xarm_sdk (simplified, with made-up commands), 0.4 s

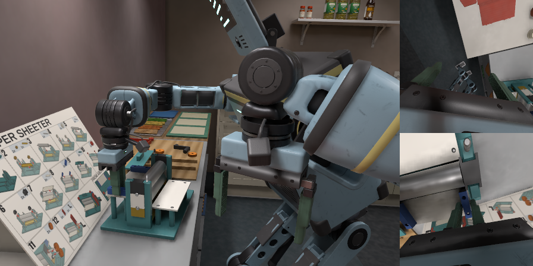R 543 23 110, -1 0 -100, 40 92 0, 21. L 329 418 240, 0 0 -100, 70 -71 -1, 110. Base. Camera 506 747 471, -24 -93 -27, -97 24 3
right.set_servo_cartesian([542.6, 22.5, 109.7, -179.9, -0.8, 156.3])
right.set_gripper_position(159)
left.set_servo_cartesian([328.8, 418.2, 239.6, -179.7, 0.0, 44.8])
left.set_gripper_position(850)
base.move(0.0, 0.0, 0.0)

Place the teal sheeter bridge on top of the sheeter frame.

right.set_servo_cartesian([542.4, 22.4, 137.1, -179.9, -0.8, 156.3])
left.set_servo_cartesian([328.9, 418.3, 239.5, -179.7, 0.0, 44.8])
base.move(0.1, 0.1, 0.0)
